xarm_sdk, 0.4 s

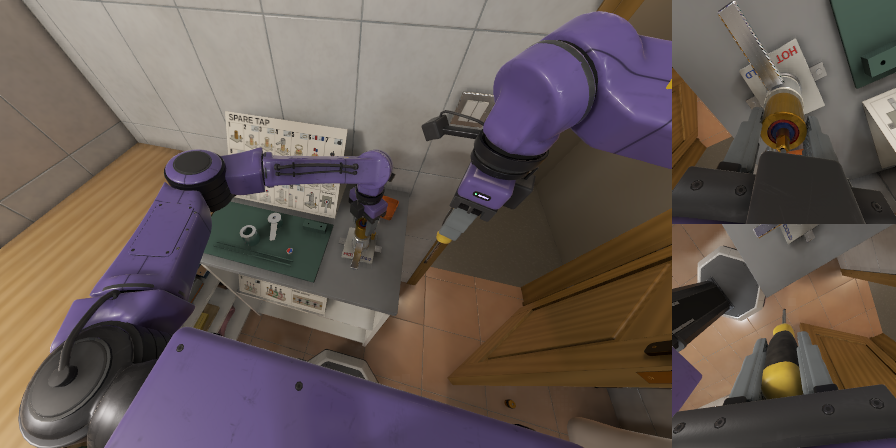R 377 -117 357, 0 0 -100, 94 -33 0, 30. L 508 32 120, 0 0 -100, 63 78 0, 45. Base. Head 14 54. Camera 121 18 655, 56 14 -81, 25 -97 0
right.set_servo_cartesian([376.9, -117.5, 357.3, -179.9, 0.2, 70.7])
right.set_gripper_position(271)
left.set_servo_cartesian([508.0, 32.4, 120.4, -180.0, -0.1, 141.0])
left.set_gripper_position(406)
base.move(0.0, 0.0, 0.0)
head.move(14.2, 54.5)

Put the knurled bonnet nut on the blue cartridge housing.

right.set_servo_cartesian([376.7, -117.5, 357.9, -179.9, 0.2, 70.7])
right.set_gripper_position(184)
left.set_servo_cartesian([507.2, 32.0, 119.3, -180.0, -0.1, 152.8])
left.set_gripper_position(496)
base.move(-0.1, 0.0, 0.0)
head.move(14.1, 54.4)
